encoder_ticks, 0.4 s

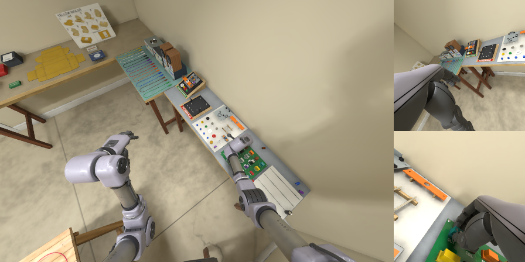R joints 17 0 47 -49 -50 88, 534 -367 37, 7 -8 -99, 50 -86 11, 7, tips 14 37 123, 21 59 125, 5 59 125, -12 43 56, -28 40 51. L joints 8 -1 139 2 -106 -9, 428 264 373, 7 6 -100, -99 15 -6, 96, tips 15 12 123, 26 -105 124, 5 -106 125, -16 -106 122, -40 -102 103. Torso joints 738. Base. Head -6 64. Camera 221 -6 930, 43 -4 -90, -10 -100 0
2243,2053,2579,1491,1480,3052,7,14,37,123,21,59,125,5,59,125,-12,43,56,-28,40,51,2137,2037,3627,2068,838,1943,96,15,12,123,26,-105,124,5,-106,125,-16,-106,122,-40,-102,103,738,0,0,2048,1983,2779

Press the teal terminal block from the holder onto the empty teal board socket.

2242,2053,2590,1498,1472,3041,0,22,81,96,19,34,113,5,35,111,-12,43,56,-28,40,51,2137,2037,3627,2068,837,1943,96,15,12,123,26,-105,124,5,-106,125,-16,-106,122,-40,-102,103,738,0,0,2048,1983,2779
